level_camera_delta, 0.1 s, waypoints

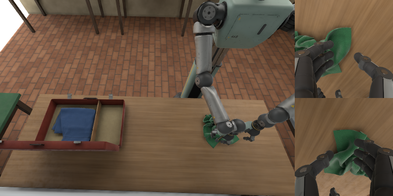R 482 980 279, 0 100 1, -61 -1 79, 42, tips 0 -30 145, 23 29 146, 0 29 146, -23 29 147. L 646 975 306, 0 100 0, 38 0 -93, 42, tips 0 30 145, 23 -29 147, 0 -29 146, -23 -29 146. Base. Camera 1100, 1 86 51, 100 -1 0

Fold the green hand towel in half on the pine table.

R508536495499501501495t500505499i500498500m500498499r500498499 L503538500499501500495t500494499i500502500m500503499r500502500 B500500500
